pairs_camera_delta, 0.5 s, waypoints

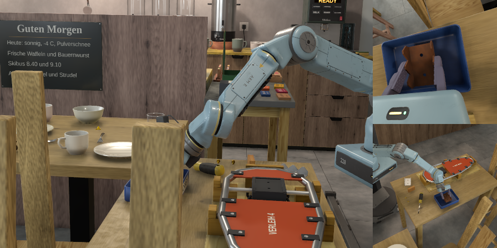R -61 115 1363, -70 66 28, 18 -22 96, 55. Base. Camera 445, 2 -98 -21

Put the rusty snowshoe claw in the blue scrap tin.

position x=+0 y=+18 z=+4 rotation rx=-0.1 ry=+0.0 rz=+0.0 grip=-9 | base forward=+0 left=+0 turn_left=+0.0
